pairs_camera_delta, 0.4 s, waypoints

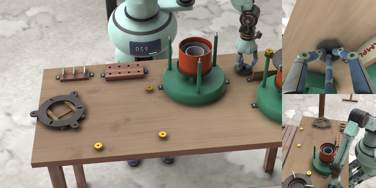R 446 -123 2030, 4 75 66, 24 63 -74, 20, tips 0 -18 146, 16 9 147, -15 9 147. Base. Camera 1289, -5 -75 -66

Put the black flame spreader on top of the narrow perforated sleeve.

grip=-20 thumb thumb_x=+0 thumb_y=+8 thumb_z=-2 index index_x=-9 index_y=-5 index_z=-3 middle middle_x=+10 middle_y=-6 middle_z=-4
